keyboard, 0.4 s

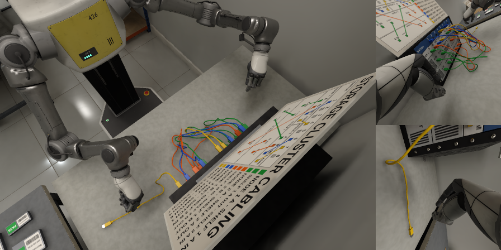R -239 805 -3, -40 71 -57, 82 0 -58, 8, tips 16 33 134, 17 68 136, 6 47 80, -11 43 71. L 263 749 496, -8 97 -24, 11 25 96, 14, tips 15 -29 134, 17 -71 136, 7 -47 80, -11 -43 71. Base. Camera 941, -1 93 38, 100 1 0

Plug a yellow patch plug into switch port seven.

R> a65 f51 s45 e19 x1 L> x1
